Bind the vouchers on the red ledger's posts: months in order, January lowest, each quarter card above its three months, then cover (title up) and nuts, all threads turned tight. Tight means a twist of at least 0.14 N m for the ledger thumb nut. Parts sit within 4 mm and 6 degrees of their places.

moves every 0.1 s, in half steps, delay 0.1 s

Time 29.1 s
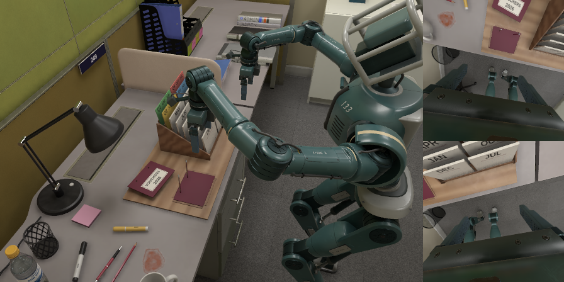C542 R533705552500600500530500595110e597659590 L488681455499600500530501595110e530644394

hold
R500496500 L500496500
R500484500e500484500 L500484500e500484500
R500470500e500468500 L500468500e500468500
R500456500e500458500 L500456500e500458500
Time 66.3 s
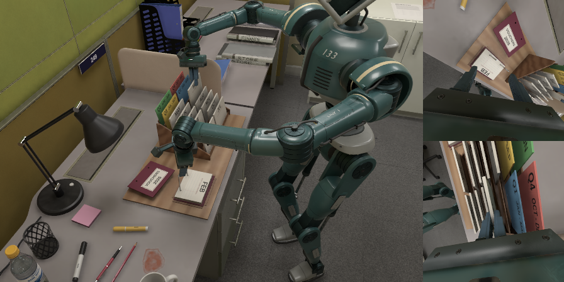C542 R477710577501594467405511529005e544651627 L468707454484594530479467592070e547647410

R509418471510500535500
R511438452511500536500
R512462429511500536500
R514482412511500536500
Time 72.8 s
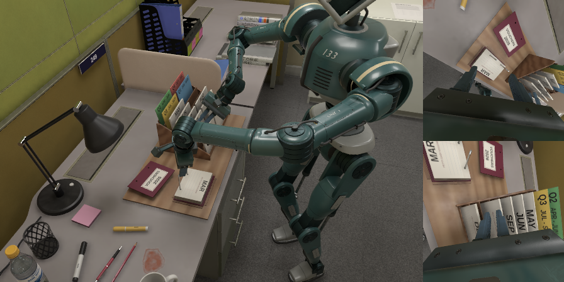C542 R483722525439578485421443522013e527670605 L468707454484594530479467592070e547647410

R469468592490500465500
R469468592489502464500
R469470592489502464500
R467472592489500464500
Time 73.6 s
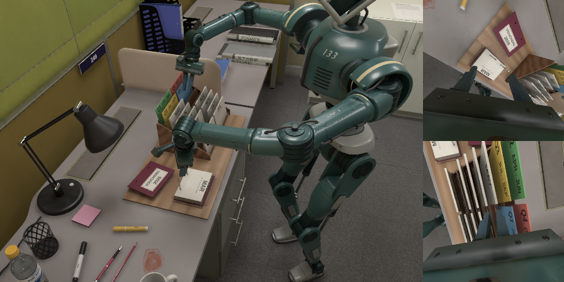C542 R468709566485595471404494529013e539651623 L468707454484594530479467592070e547647410

R472482581491500469500e470494478
R479494559495500479500
R487502538497500488500
R495506520
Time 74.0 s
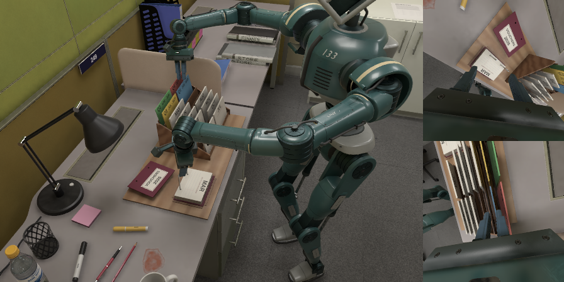C542 R463706581503594465405514528013e534650620 L468707454484594530479467592070e547647410

hold
hold
hold
R502514500
R506528499500500498500
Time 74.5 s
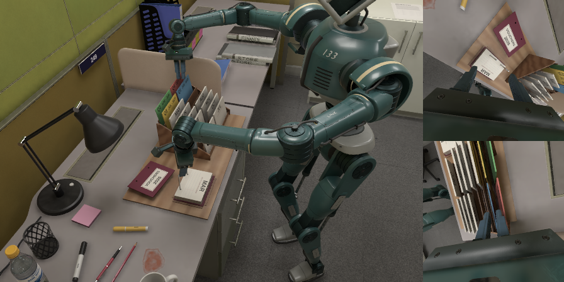C542 R463706582504594465405515528013e533650619 L468707453484594530479467592070e547647410

R510538498
R510538498499500496500
R508532498499500494500
R505524497499500494500
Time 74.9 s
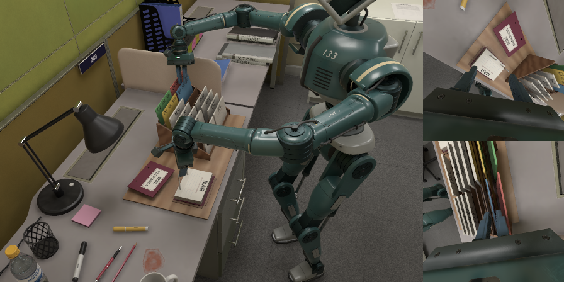C542 R464713582506593465406517528013e533652619 L468707453484594530479467592070e547647410

hold
R502504500
hold
R500500500500500500487
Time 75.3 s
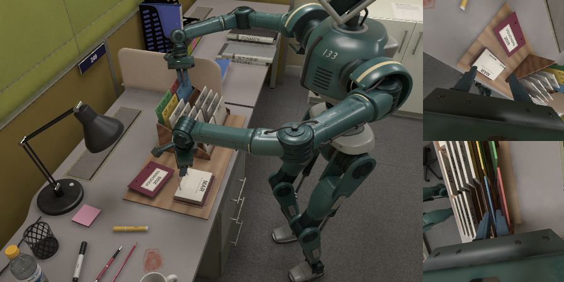C542 R465717581508593464406519528013e533654618 L468707453484594530479467592070e547647410

hold
hold
hold
hold
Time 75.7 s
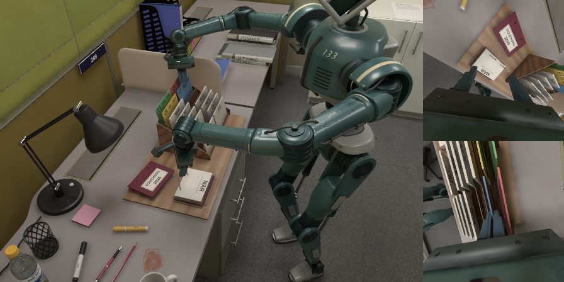C542 R465717581508593464406519528002e533654618 L468707454484594530479467592070e547647410

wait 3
R496484501
R494464501
R496438501501500506500
R504418499505500511500
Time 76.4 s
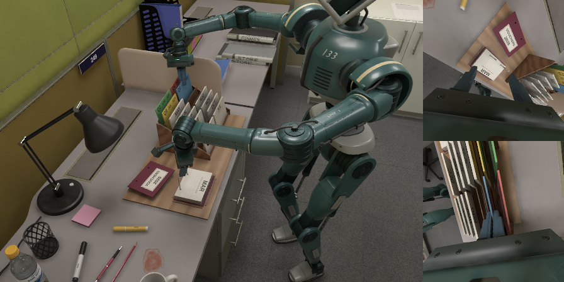C542 R464713581508593464406519528002e532653618 L468707454484594530479467592070e547647410

R515408494507500519500
R525412486509500527500
R529428468509500531500
R529446448508500533500
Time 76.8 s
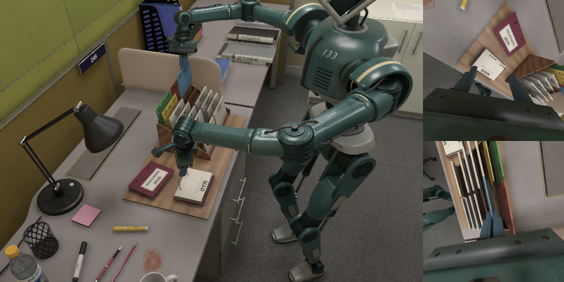C542 R467695580495595469404505529002e540646625 L468707453484594530479467592070e547647410

R526468428508500535500
R524486414510498535500
R524496406510498535500e488498493
R526502401510500535500
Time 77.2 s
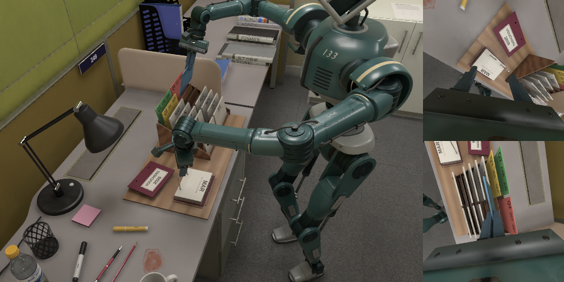C542 R473687566471593476407478528002e545644628 L468707454484594530479467592070e547647410

R524506402510500535500
R522514404510498535500
R519520407510498535500
R517524407510500533500
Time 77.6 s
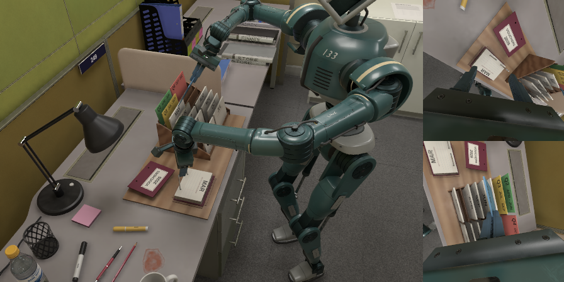C542 R478688545448583483416452524002e537647623 L468707453484594530479467592070e547647410

R517530407510500533500
R517534409508500535500
R515538410509500537500e447558402
R513542410510500535500e455558391
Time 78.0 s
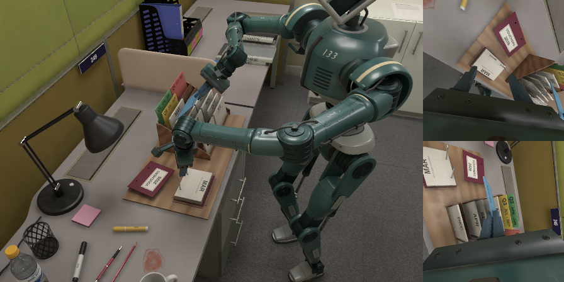C542 R482695525429569488430431520002e524658607 L468707453484594530479467592070e547647410

R512546413510500533500e467558391
R510548415510500533500e480558392
R508550416510500535500e492554391
R508552416510498533500e503550394
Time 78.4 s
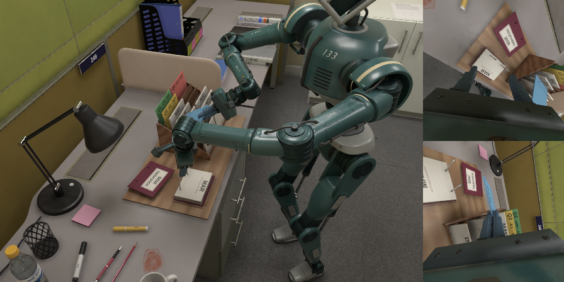C542 R484705506413550493450415514002e516671583 L468707453484594530479467592070e547647410

R508556416509498531500e512546396
R507558418509498531500e520546396
R505560420509498531500e531544398
R504562421509500531500e541542397
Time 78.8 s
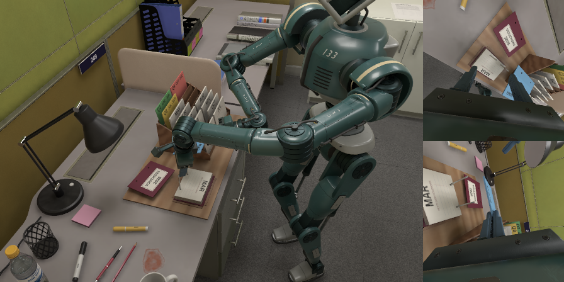C542 R486717488404528495472404507002e518681560 L468707453484594530479467592070e547647410

R503558425509500527500e548536402
R503554436507500521500
R500542457503498514500
R496528476501498506500
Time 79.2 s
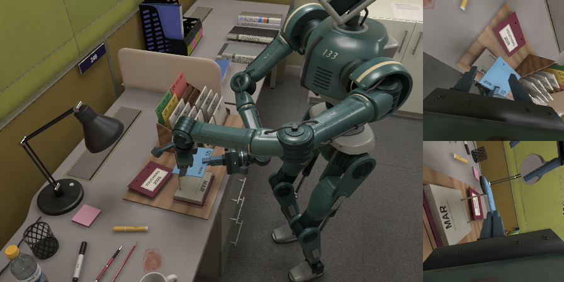C542 R487729472400507496493400501002e529689539 L468707453484594530479467592070e547647410

R496514491
hold
hold
hold
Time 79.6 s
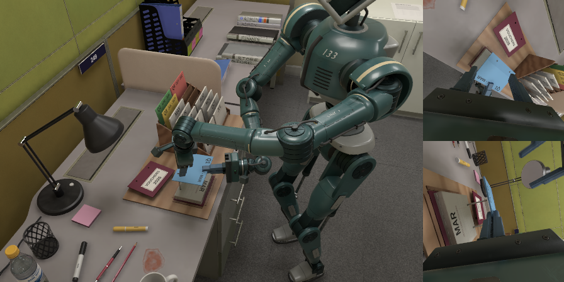C542 R487732469400505495495400501002e532691535 L468707454484594530479467592070e547647410

R499504502
R499508502500500498500
R500512502
R500514500499500496500
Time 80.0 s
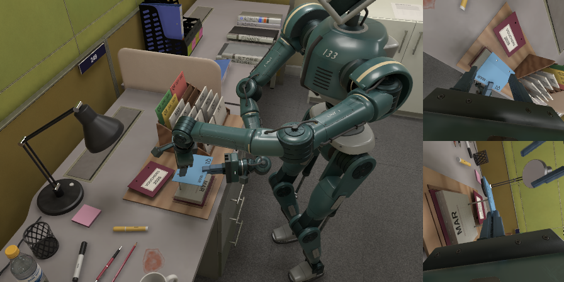C542 R487734469400505495494400501002e532691535 L468707454484594530479467592070e547647410

R500522500499500494500
R500528500499500494500
R500538500498500492500
R500548500498500490500
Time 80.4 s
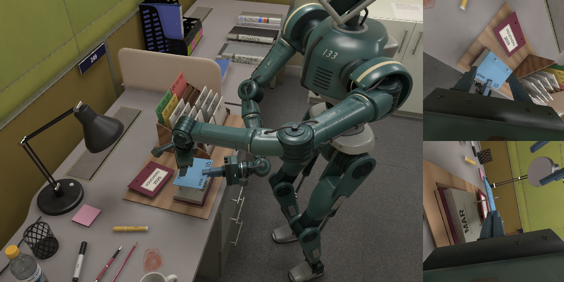C542 R487739469401509495491400502002e534693534 L468707454484594530479467592070e547647410

R498550500498500490500
R500546500498500490500
R500534500
R500522500499500496511
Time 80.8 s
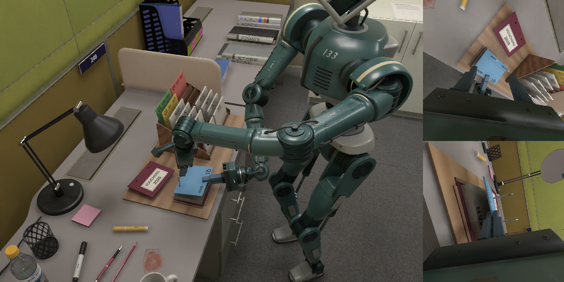C542 R486749469401516496484401504002e539696532 L468707453484594530479467592070e547647410

R500510500
hold
hold
R500500500
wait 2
R514500499
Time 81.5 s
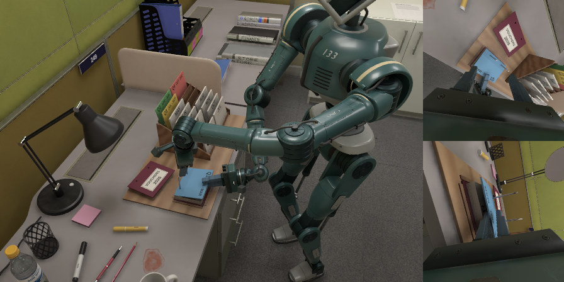C542 R486751469402517495483402504013e540697532 L468707453484594530479467592070e547647410

R528496497
R542486504500500498500e491498513
R549476515499500494500
R532466531497500486500
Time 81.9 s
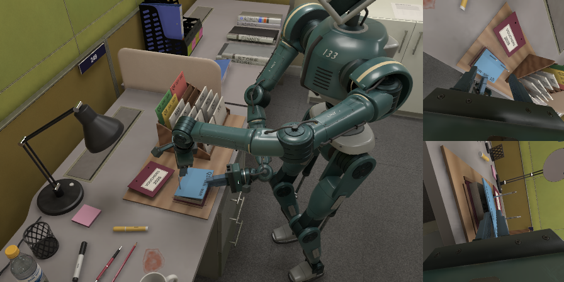C542 R492750469402517495482402504013e540697533 L468707453484594530479467592070e547647410

R509460547493502479500
R488462554491502471500
R481468556490500465500
R478470555490500465500e455466587
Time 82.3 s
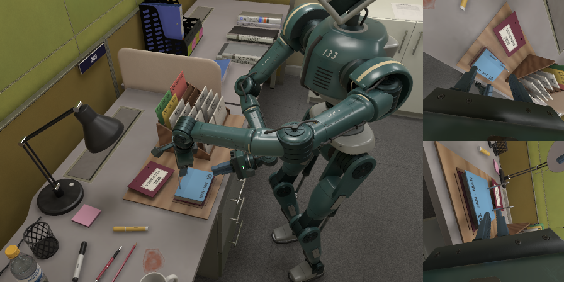C542 R496742478405532495468406508013e530694547 L468707454484594530479467592070e547647410

R478472555490500465500e462464581
R480474552490500465500e473464583
R480474554487502464500e479464583
R480476554489502464500
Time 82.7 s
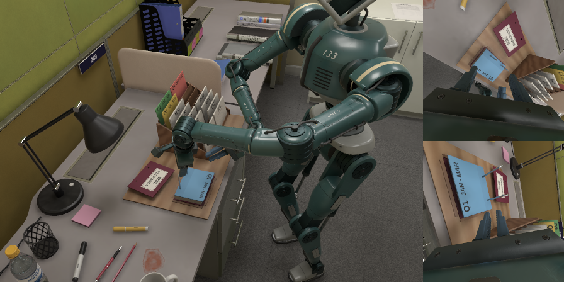C542 R491736490417555491444419515013e522686566 L468707453484594530479467592070e547647410

R482478554489500464500
R482478554490500465500
R482478554489500464500
R482480552489500464500
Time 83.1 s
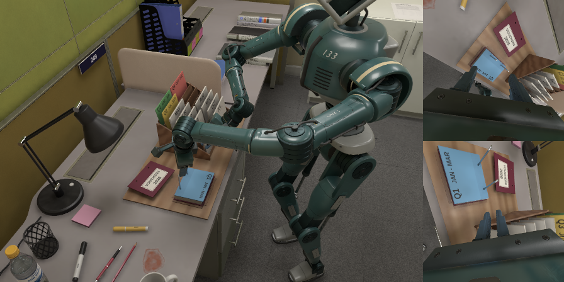C542 R487731502435575486425438522013e520678583 L468707453484594530479467592070e547647410

R484482553489500464500
R484482553489502464500
R484482553489502464500
R484484553489500464500e511458547
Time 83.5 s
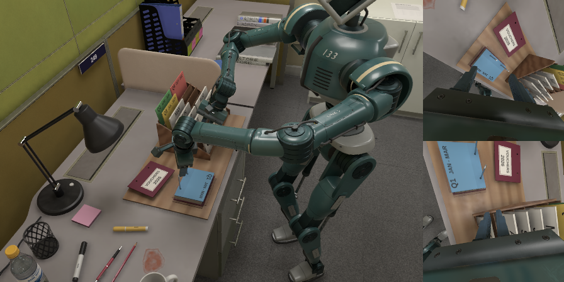C542 R484727513457588480411462526013e522669597 L468707454484594530479467592070e547647410

R486486553489500464500
R486484553489500464500
R486484553489500464500
R486488551490500465500
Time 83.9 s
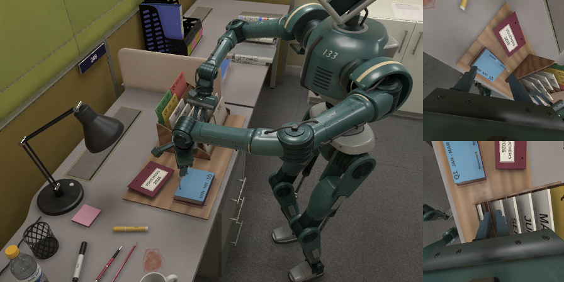C542 R480723525482594473405490528013e524662606 L468707453484594530479467592070e547647410

R488494546491500469500
R492502537492500477500
R496508526497500486500
hold
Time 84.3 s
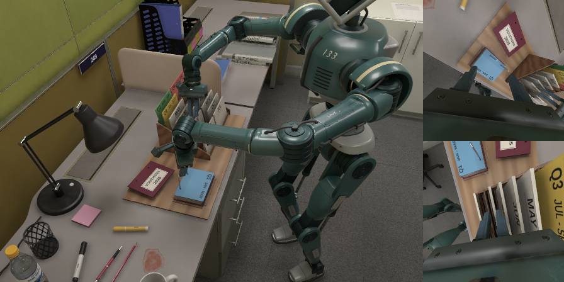C542 R478721534502594466405513528013e526660609 L468707454484594530479467592070e547647410

R500502502
hold
hold
R504514499
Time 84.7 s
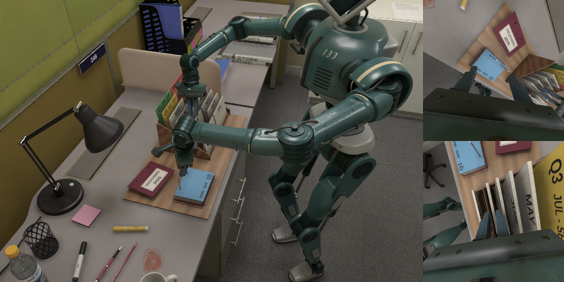C542 R477722536504594466405515528013e526660609 L468707453484594530479467592070e547647410

R506528499
R508538498500500498500
R510538498499500496500
R509532496499500494500
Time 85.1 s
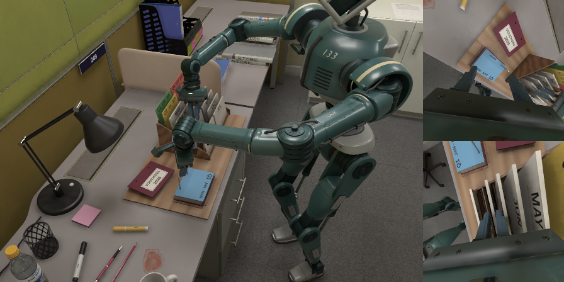C542 R479728536505594465405516528013e526662608 L468707453484594530479467592070e547647410

R505524497499500494500
hold
hold
R500500500
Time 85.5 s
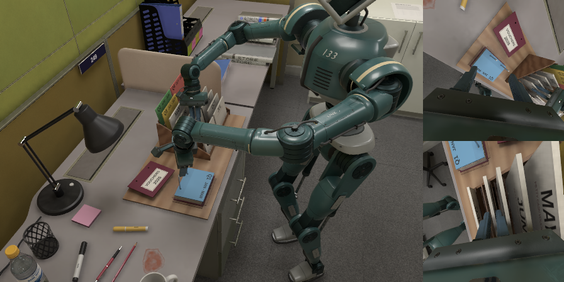C542 R480732535509593465406519528013e526665607 L468707454484594530479467592070e547647410

R500500500498500500487
hold
R500500500500500500500
hold
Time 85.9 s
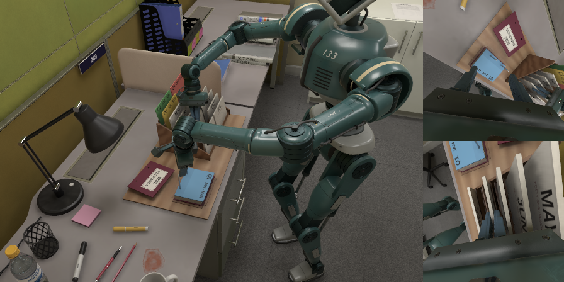C542 R480732535508593464406519528006e527665607 L468707454484594530479467592070e547647410

hold
hold
R498484500
R496464501
R500442498501500506500
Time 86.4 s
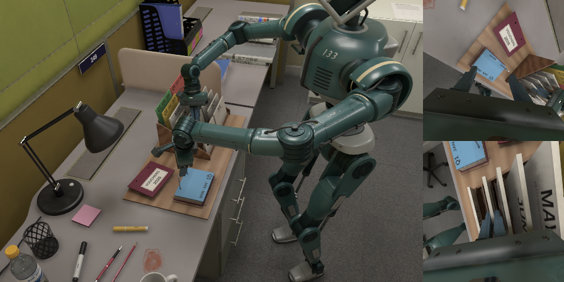C542 R480732535508593464406519528005e526664607 L468707454484594530479467592070e547647410

R508432492503500512500e502470516
R519440477507500519500e501470514
R526456465509500527500
R524472455509500531500
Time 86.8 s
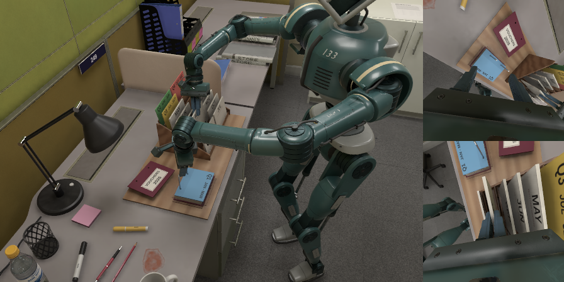C542 R481719533500594467405510529005e527659610 L468707454484594530479467592070e547647410

R514480449510500535500
R512488448510498535500
R510488446511498536500
R508490449511500536500
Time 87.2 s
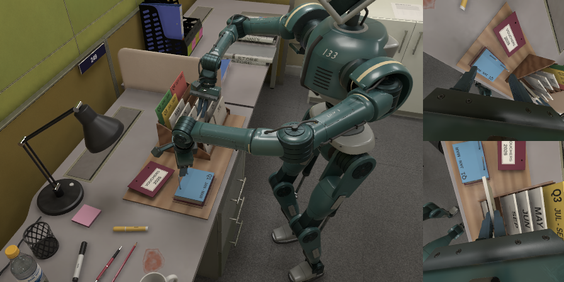C542 R485714523477594474405484528005e524659607 L468707453484594530479467592070e547647410

R508494447511500536500
R506500449511500536500
R506502447511500536500
R504506448511500536500
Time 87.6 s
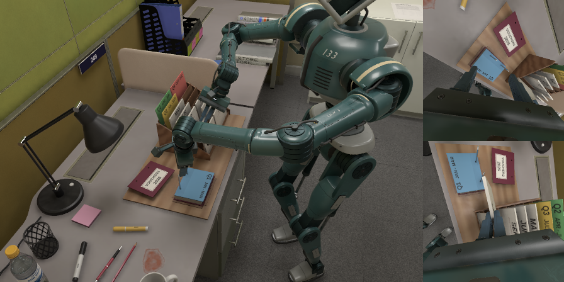C542 R487713511452586481413457525005e519663596 L468707454484594530479467592070e547647410

R504510450511500536500e481526429
R502512450511500536500e486526423
R502512450511500536500e492528424
R502516450511500536500e498530422
